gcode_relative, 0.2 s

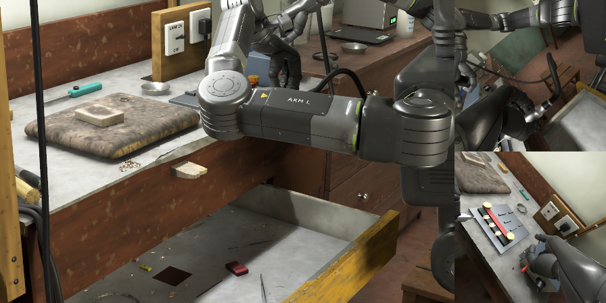R 485 -314 1027, -1 -1 -100, 98 20 -1, 0, tips 33 78 95, 26 132 109, 6 40 64, -10 38 59, -21 38 54. L 411 -88 986, -9 4 -99, 35 94 0, 19, tips 15 -29 124, 22 -63 126, 5 -63 125, -12 -62 122, -28 -59 109. Base. Camera -160 1397 1458, 40 -84 -36, -90 -44 2

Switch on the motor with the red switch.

T1 M100 (index) -0.7 1.7 -1.5
T2 G91 G1 X0.0 Y0.0 Z0.0 A0.0 B0.0 C0.0 S4.6
